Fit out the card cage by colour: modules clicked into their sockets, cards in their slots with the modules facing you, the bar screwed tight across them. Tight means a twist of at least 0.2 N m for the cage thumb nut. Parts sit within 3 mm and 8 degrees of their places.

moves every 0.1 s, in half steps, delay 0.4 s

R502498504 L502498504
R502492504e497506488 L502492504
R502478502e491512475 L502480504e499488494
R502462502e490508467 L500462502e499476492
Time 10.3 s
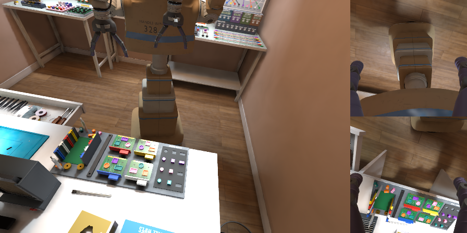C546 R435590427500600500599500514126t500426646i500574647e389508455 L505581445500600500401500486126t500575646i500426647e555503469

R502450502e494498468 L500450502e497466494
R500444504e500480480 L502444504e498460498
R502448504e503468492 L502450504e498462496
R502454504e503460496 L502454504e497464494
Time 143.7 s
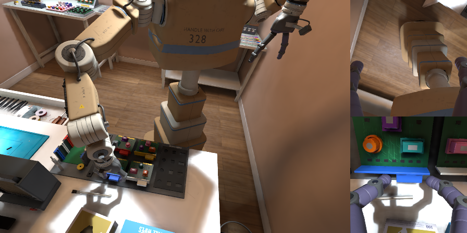C546 R456660312500600500599500484049t500467646i500533647e439562354 L596561394500600500407500463126t500575646i500426647e636482432

Rt500505500i500495500
hold
Rt500505500i500495500
Rt500505500i500495500
Rt500505500i500495500
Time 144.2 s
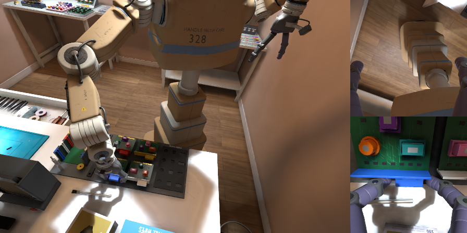C546 R456663312500600500599500484049t500467646i500533647e440563354 L596561394500600500407500463126t500575646i500426647e636482432

Rt500505500i500495500
Rt500502499i500496499
Rt500504499i500493498
R500490503
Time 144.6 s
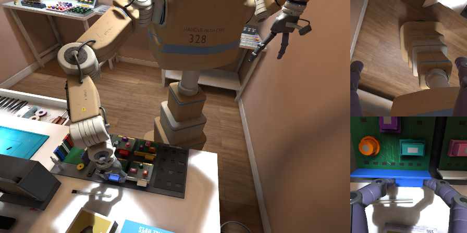C546 R456663312500600500599500484038t500473646i500527647e440563354 L596561393500600500407500463126t500575646i500426647e636482432

R500480503t500505499i500492498
R501460504
R503440509
R503424514
R503418520
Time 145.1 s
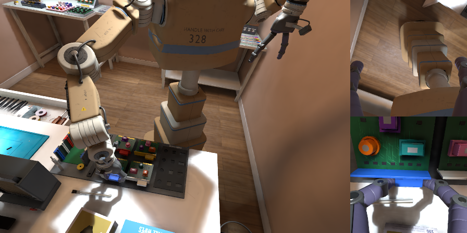C546 R456663312500600500599500484034t500475646i500526647e440563354 L596561393500600500407500463126t500575646i500426647e636482432

R504420521
R504428518e482464504
R504450513e492470500
R501474507
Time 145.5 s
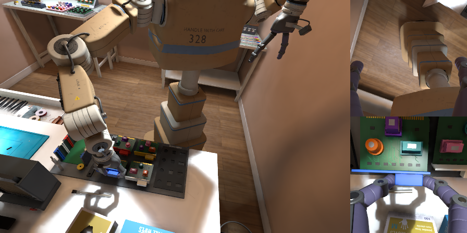C546 R456652313500600500599500484034t500475646i500525647e434558355 L596561393500600500407500463126t500575646i500426647e636482432

hold
hold
hold
R489480508496500501500t500509497i500487496
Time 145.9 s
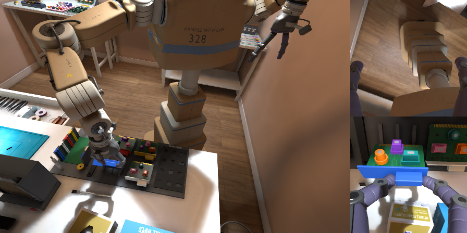C546 R457638316500600500599500484034t500475646i500525647e429550357 L596561394500600500407500463126t500575646i500426647e636482432

R474462514490500501500t500514495i500480493e466472522
R457446522483500503500t500516495i500477492
R449436528480502503500t500516495i500477492
R439430532476502504500
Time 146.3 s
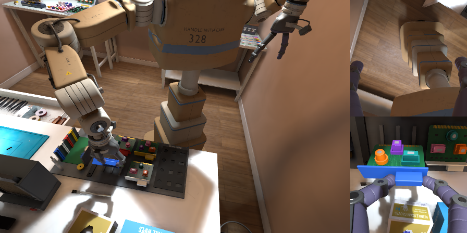C546 R457638316500600500599500484034t500475646i500525647e429550357 L596561393500600500407500463126t500575646i500426647e636482432

R430432532474500505500
R420458536472500505500
R415482539470500507500
R412500542470502507500
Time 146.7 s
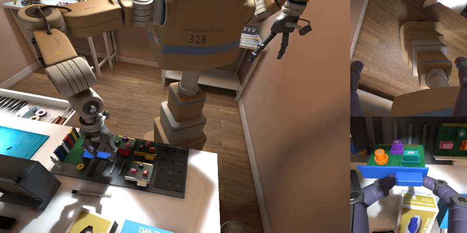C546 R449628320498599490599500484032t500476646i500525646e418544366 L596561394500600500407500463126t500575646i500426647e636483433

R416506540472502505500
R433506532477500503500
R452502522483500503500
R476500513490500501500
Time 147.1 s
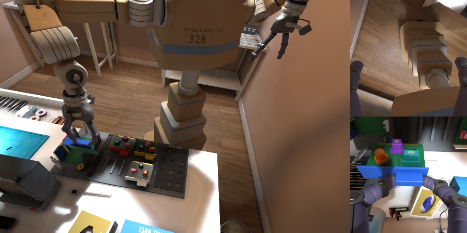C546 R432620326494595470599501483032t500476646i500525646e405538387 L596561394500600500407500463126t500575646i500426647e636483432

R491498506
hold
hold
R500502506496498501500
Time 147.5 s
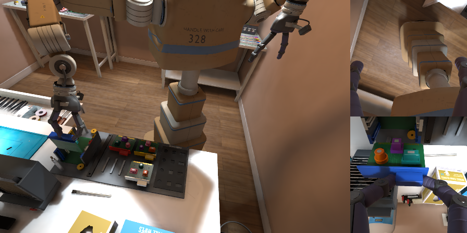C546 R418621332491589455598501482032t500476646i500525646e401532407 L596561394500600500407500463126t500575646i500426647e636483432

R499510507493498501500
R499520507
R499526504
R500538503
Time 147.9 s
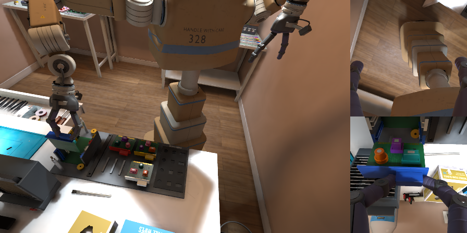C546 R417621332491588453598500482032t500476646i500525646e401532408 L596561393500600500407500463126t500575646i500426647e636483432

R501550501
R501556501
R501556504
R501544504
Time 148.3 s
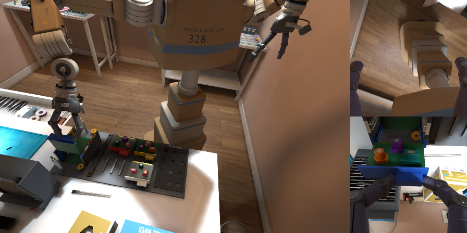C546 R416626333491586450599500483032t500476646i500525646e400533409 L596561394500600500407500463126t500575646i500426647e636483432

R501532504
R501520504
R500512503
hold
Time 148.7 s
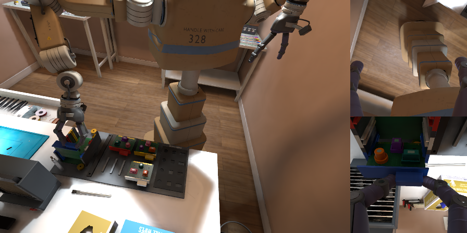C546 R416636333491586451599500483032t500476646i500525646e401536402 L596561393500600500407500463126t500575646i500426647e636483432

hold
hold
hold
Rt500508498i500488497
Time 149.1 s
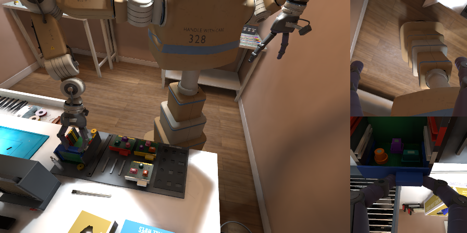C546 R416643333491586450599500483032t500476646i500525646e402538398 L596561394500600500407500463126t500575646i500426647e636483432

R501496504t500499500i500499500
Rt500498500i500502500
Rt500496500i500504500
R501496504t500493500i500506500
R503490506i500506500
R504476510
R508464511t500499500i500501500
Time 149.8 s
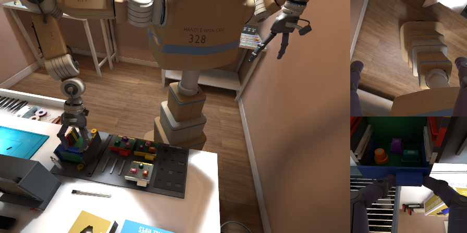C546 R416643333491586450599500483036t500474646i500526647e402538398 L596561393500600500407500463126t500575646i500426647e636483432

R533462502506500500500
R558470485513498499500
R579486470517498497500
R592504463521500496500
